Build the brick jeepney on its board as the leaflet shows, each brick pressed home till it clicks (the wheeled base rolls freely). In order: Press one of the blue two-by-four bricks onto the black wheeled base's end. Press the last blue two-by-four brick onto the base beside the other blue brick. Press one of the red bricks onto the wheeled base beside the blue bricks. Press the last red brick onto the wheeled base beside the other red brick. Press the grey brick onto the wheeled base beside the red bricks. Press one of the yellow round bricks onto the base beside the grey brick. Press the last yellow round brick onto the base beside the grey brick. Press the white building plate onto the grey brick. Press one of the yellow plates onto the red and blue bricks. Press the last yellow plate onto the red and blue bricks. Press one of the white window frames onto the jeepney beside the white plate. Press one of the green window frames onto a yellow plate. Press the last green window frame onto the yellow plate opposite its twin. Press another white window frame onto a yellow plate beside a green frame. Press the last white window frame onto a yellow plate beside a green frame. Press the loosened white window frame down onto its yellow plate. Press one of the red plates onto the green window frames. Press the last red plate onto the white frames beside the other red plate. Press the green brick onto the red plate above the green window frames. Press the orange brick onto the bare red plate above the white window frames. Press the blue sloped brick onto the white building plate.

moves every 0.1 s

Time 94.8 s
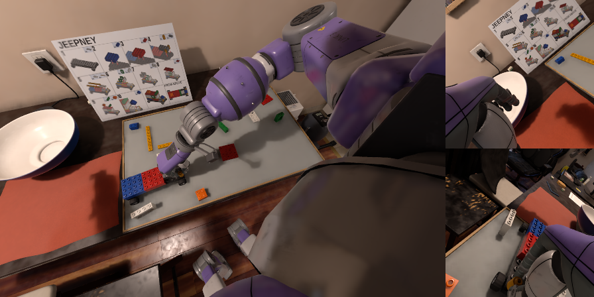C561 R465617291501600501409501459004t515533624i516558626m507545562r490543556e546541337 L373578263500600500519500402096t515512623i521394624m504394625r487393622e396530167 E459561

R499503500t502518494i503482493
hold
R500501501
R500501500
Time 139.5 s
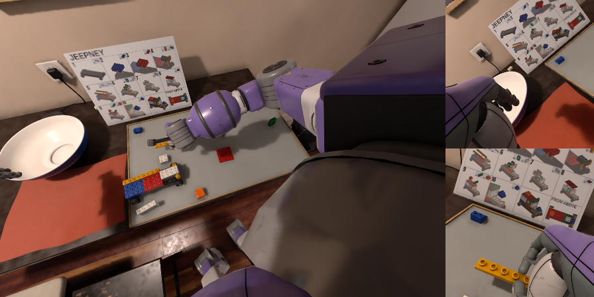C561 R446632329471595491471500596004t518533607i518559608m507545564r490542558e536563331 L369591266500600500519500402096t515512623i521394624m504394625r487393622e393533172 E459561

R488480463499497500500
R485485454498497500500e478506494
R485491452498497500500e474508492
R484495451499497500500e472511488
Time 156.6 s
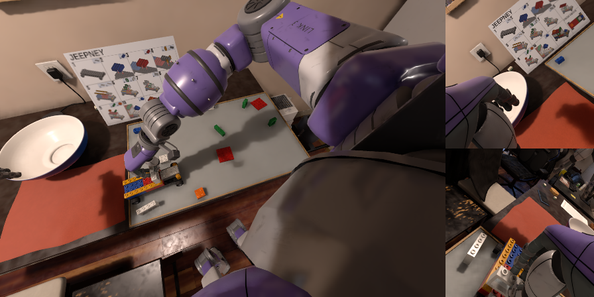C561 R442616293499600503409500458010t515534624i524560625m506560625r490542556e522536337 L369591266500600500519500402096t515512623i521394624m504394625r487393622e394533172 E459561

R500501500
R500501500
hold
hold
R500502500
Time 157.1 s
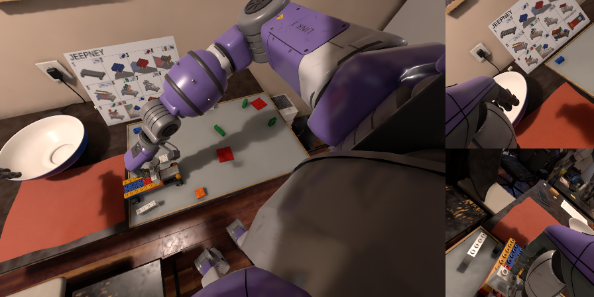C561 R442616293498600502409500458010t515534624i524560625m506560625r490542556e522536337 L369591266500600500519500402096t515512623i521394624m504394625r487393622e394533172 E459561

R500503500
R500504500
R500503500
hold
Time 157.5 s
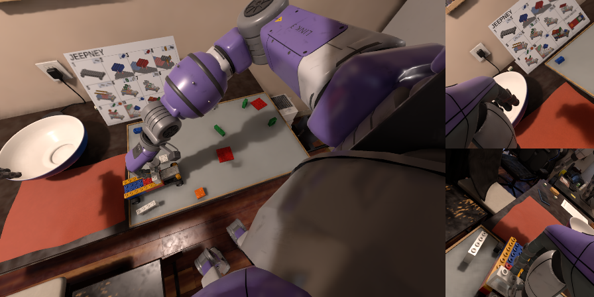C561 R442617293499600502409500458010t515534624i524560625m506560625r490542556e522537337 L369591266500600500519500402096t515512623i521394624m504394625r487393622e394533172 E459561

hold
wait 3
R500502500
R500503501
R500503501
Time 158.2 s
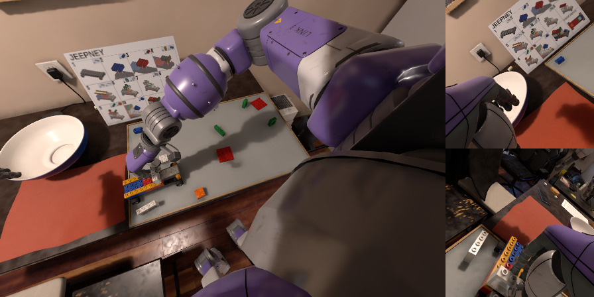C561 R442618293498600502409500458010t515534624i524560625m506560625r490542556e522537337 L369591266500600500519500402096t515512623i521394624m504394625r487393622e394533172 E459561

R500501501
R500500499
R501500498
R501501499
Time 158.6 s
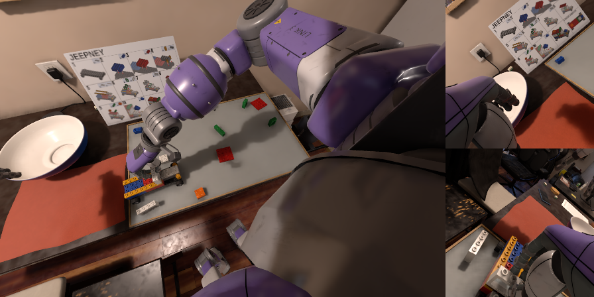C561 R442618293498600502409500458011t515534624i524560625m506560625r490542556e522538337 L369591266500600500519500402096t515512623i521394624m504394625r487393622e394533172 E459561

R500501501
R499502501
R500502500
hold
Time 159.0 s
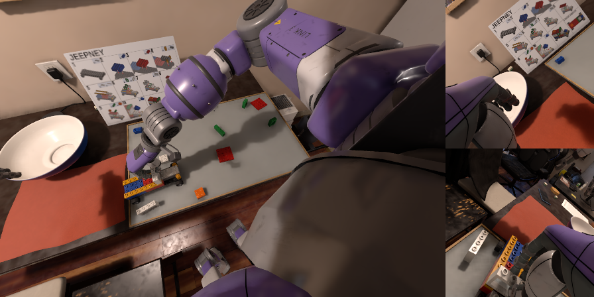C561 R442618293498600502409500458010t515534624i524560625m506560625r490542556e522538337 L369591266500600500519500402096t515512623i521394624m504394625r487393622e394533172 E459561

hold
hold
R500504500t503525490i497487495m500487494r500501500
R500506500t503530487i497484494m499485493
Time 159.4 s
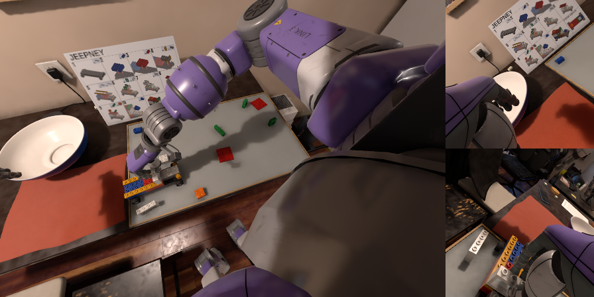C561 R442619293498600502409499458010t515534624i524560625m506560625r490542556e522538337 L369591266500600500519500402096t515512623i521394624m504394625r487393622e394533172 E459561

R500507500
R501508500
Rt504530486
hold
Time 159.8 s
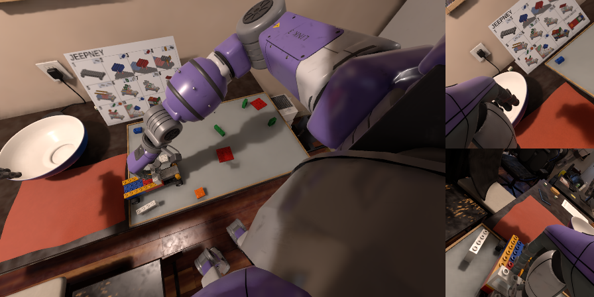C561 R442620293498600502409499458009t515535624i524559625m505559625r490543556e521539337 L369591266500600500519500402096t515512623i521394624m504394625r487393622e393533172 E459561

R501503501
R501500501e499496500
R501500501e499496500
hold
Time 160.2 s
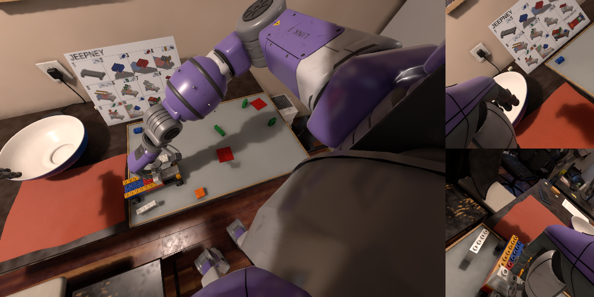C561 R442620293498600502409500458010t515535624i524559625m505559625r490543556e521538337 L369591266500600500519500402096t515512623i521394624m504394625r487393622e394533172 E459561

hold
hold
hold
Rt502516495i498492498m500492497
R500500500t499500500i500499500m500499500
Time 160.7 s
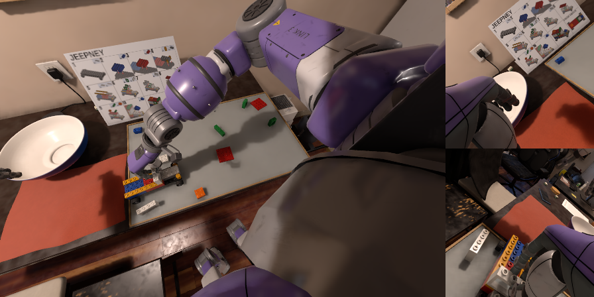C561 R442619293498600502409500458010t515534624i524559625m505559625r490543556e521538337 L369591266500600500519500402096t515512623i521394624m504394625r487393622e393533172 E459561

Rt500499500i500501500m500501500
Rt500499500i500502500m500502500
Rt500499500i500503500m500502500
Rt500498500i500503500m500503500
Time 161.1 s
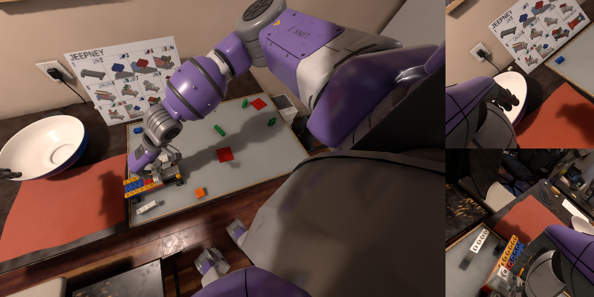C561 R442619293499600502409500458016t515532625i524562625m505562626r490543556e521538337 L369591266500600500519500402096t515512623i521394624m504394625r487393622e394533172 E459561

Rt500493500i500507500m500507500r500498504
Ri500505500r500499505
Rm501504500r500499505
Rt500499500i500501500r500499505
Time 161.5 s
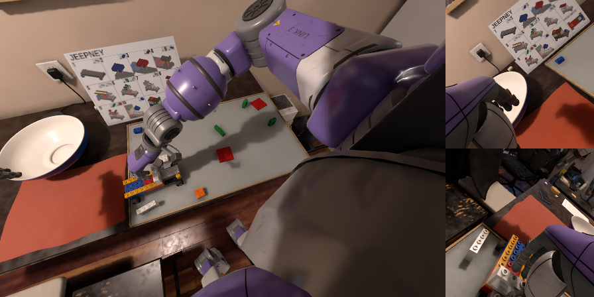C561 R442620293499600502409500458028t515525625i524568625m506568626r490542561e521538337 L369591266500600500519500402096t515512623i521394624m504394625r487393622e394533172 E459561

R501498500r500499505
R504486503500501500500
R509474507500503500500
R521470513500508500500
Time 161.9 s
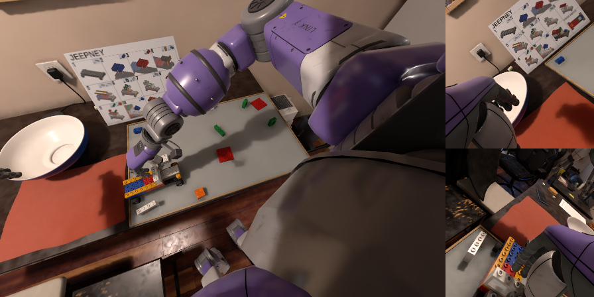C561 R444614294498600503408500460028t515525625i524568625m506568626r490541566e525535338 L369591266500600500519500402096t515512623i521394624m504394625r487393622e394533172 E459561

R534473519500512500500
R542481525500515500500e555490503
R544490526499516499500
R544497527499516499500
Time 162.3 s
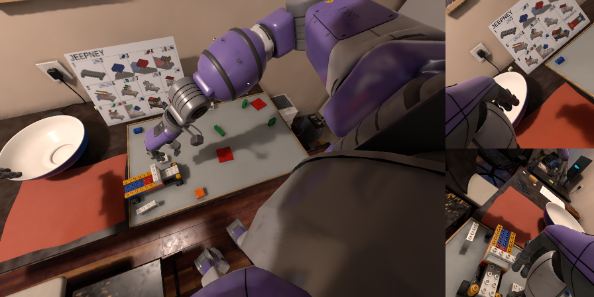C561 R460606304499600502402499480028t515525625i524568625m506568626r490541566e546531340 L369591266500600500519500402096t515512623i521394624m504394625r487393622e393533172 E459561

R545501527500516499500
R546504528500516499500
R545506527499516500500
R545507526500516500500
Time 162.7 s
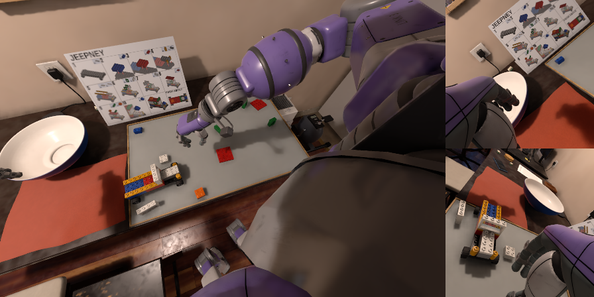C561 R479607316499600502400499504028t515525625i524568625m506568626r490541566e571532333 L369591266500600500519500402096t515512623i521394624m504394625r487393622e393533172 E459561

R545507527500516499500
R545507527500516499500
R545507528499516500500
R545507528500516500500
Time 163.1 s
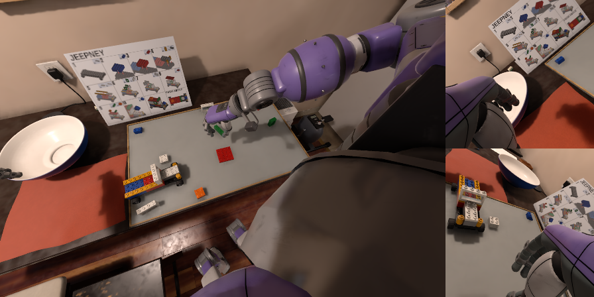C561 R498610327500600501404499527028t515525625i524568625m506568626r490541566e590531321 L369592266500600500519500402096t515512623i521394624m504394625r487393622e393533172 E459561

R545507527500516499500
R544507526500516500500e526496470
R545507527500516500500e524497472
R545507527500516500500e520497474
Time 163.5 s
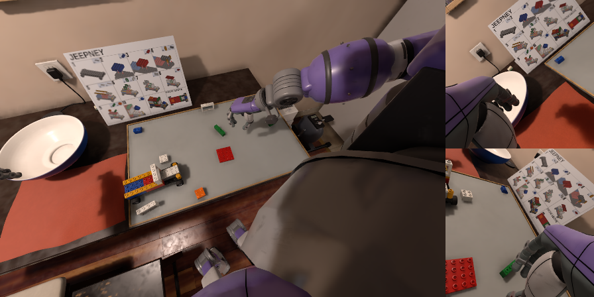C561 R518612338500600501413500549028t515525625i524568625m506568626r490541566e603528308 L370591266500600500519500402096t515512623i521394624m504394625r487393622e394533172 E459561

R544506528500516500500e516497477
R544508527499516500500e512498481
R545509527500517500500
R545510526500516499500
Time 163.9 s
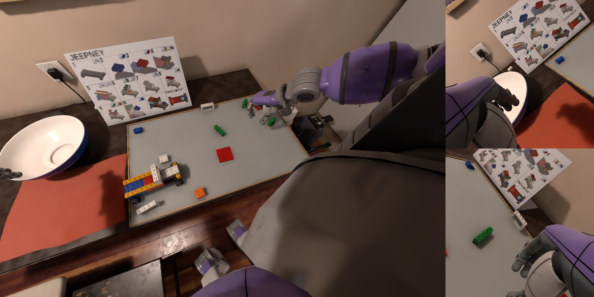C561 R537616350500600500427499569028t515525625i524568625m506568626r490541566e608528300 L369591266500600500519500402096t515512623i521394624m504394625r487393622e393533172 E459561

R545511527500516499500
R540511524500514500500
R534512520500512500500
R525512515500509500500e500506500
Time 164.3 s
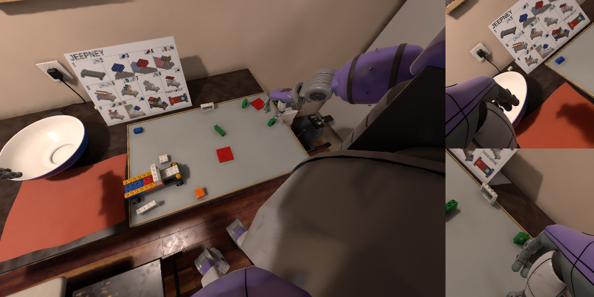C561 R554621360500600500443500582028t515525625i524568625m506568626r490541566e609527298 L369591266500600500519500402096t515512623i521394624m504394625r487393622e393533172 E459561

R517512511500507500500
R509508506
hold
R500500500
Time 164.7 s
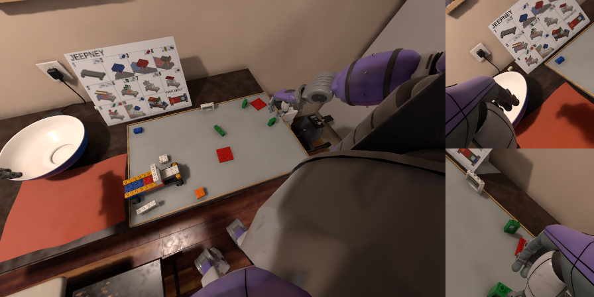C561 R559624363500600500448500586028t515525625i524568625m506568626r490541566e608529299 L369592266500600500519500402096t515512623i521394624m504394625r487393622e393533172 E459561

hold
hold
R500510500
R500519500501501500500
R500520500
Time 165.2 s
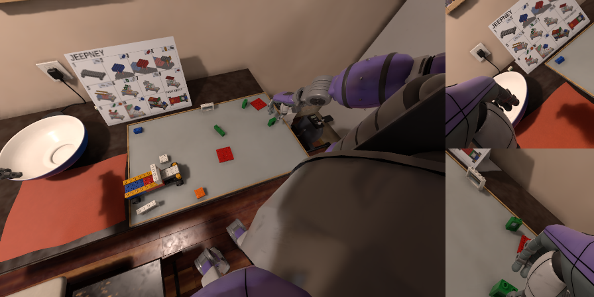C561 R559628363500600500449500586028t515525625i524568625m506568626r490541566e608531300 L369592266500600500519500402096t515512623i521394624m504394625r487393622e393533172 E459561

R500515500
R500511500
R500507500e497501506
R500504500e497499505
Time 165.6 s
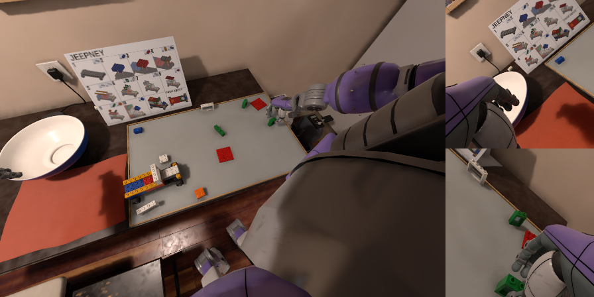C561 R559633363500600501449499586028t515525625i524568625m506568626r490541566e606533302 L369591266500600500519500402096t515512623i521394624m504394625r487393622e393533172 E459561

Re499499502
hold
hold
hold
Rt500506500i500495500m500494500
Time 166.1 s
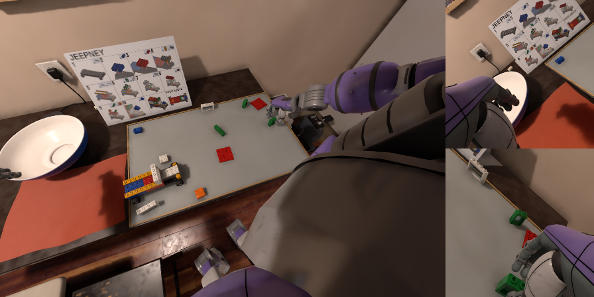C561 R559633363500600500449499586027t515526625i524568625m506568626r490541566e606533302 L369591266500600500519500402096t515512623i521394624m504394625r487393622e394533172 E459561

hold
Rt500506500i500494500m500494500
Rt500505500i500494500m500494500
Rt500505500i500494500m500494500
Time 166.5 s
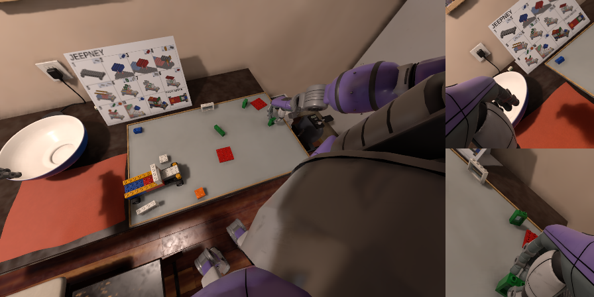C561 R559633363500600500449499586014t515532625i524561626m506560626r490541566e606533302 L369591266500600500519500402096t515512623i521394624m504394625r487393622e394533172 E459561

Rt500501500i500494500m500496500
Rt501506498i499498499m500497498
Rt501513496i499496498m500495497r500500498
Rt502520493i498494497m499493496r500500497
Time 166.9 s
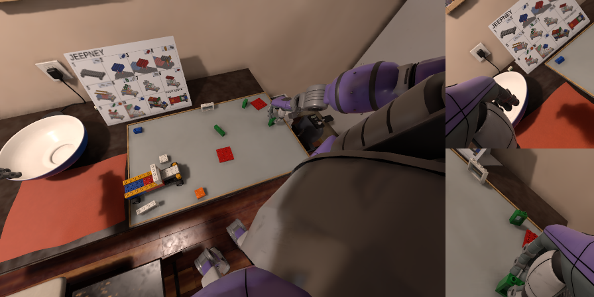C561 R559633363500600500449500586011t515533625i524560626m507559626r490541565e606533302 L369591266500600500519500402096t515512623i521394624m504394625r487393622e394533172 E459561

Ri499492497m499492496
R500497500i499491497m499491496r500500497
R500491500i499490497r500500497
R500485500
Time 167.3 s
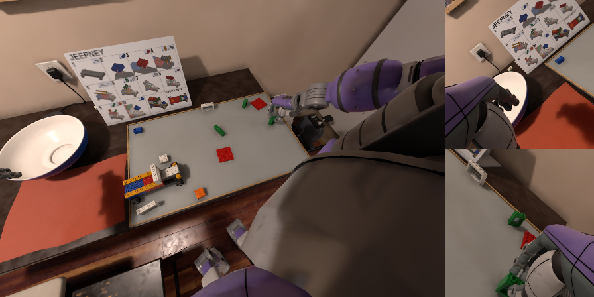C561 R559631363500600501449499586010t515534624i524559626m506559626r490541561e607532302 L369591266500600500519500402096t515512623i521394624m504394625r487393622e394533172 E459561

R500480500r500501497
R500483500
R500492500
Rr500501498
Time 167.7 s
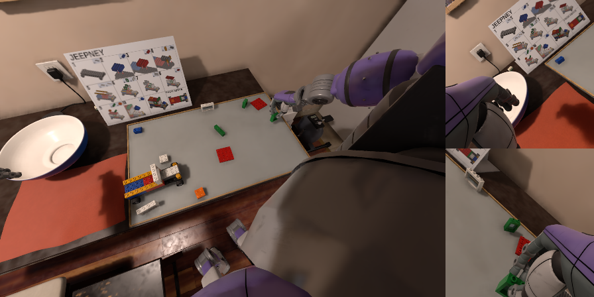C561 R559625363500600501449499586010t515534624i524559626m506559626r490542558e608528300 L369591266500600500519500402096t515512623i521394624m504394625r487393622e394533172 E459561

hold
hold
R486496493
R472492485
R461488480500501500500
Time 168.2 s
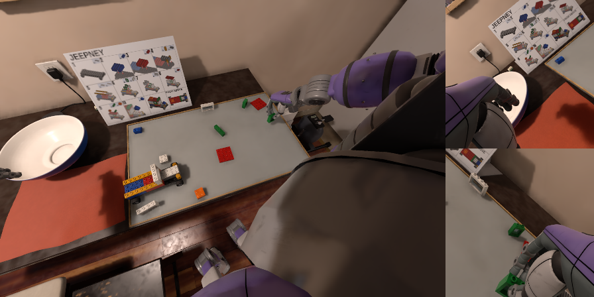C561 R553624360500600500449499586010t515534624i524559626m506559626r490543557e608529299 L369591266500600500519500402096t515512623i521394624m504394625r487393622e393533172 E459561

R456487476e497504505
R453486475500501500500e490498514
R453487475500501500500e487496523
R451487474500501501500e482499528
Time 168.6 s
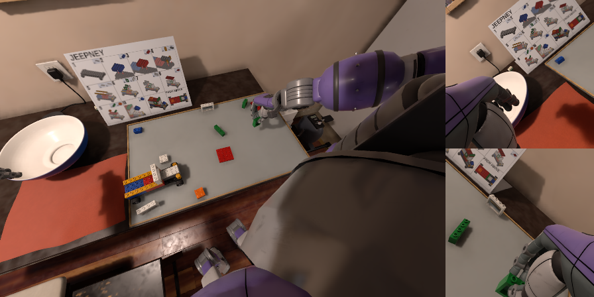C561 R534618350500600501451499587010t515534624i524559626m506559626r490543557e605530305 L369591266500600500519500402096t515512623i521394624m504394625r487393622e393533172 E459561

R452487476
R452487477500501500500
R450486478500501500500
R450487481500501500500
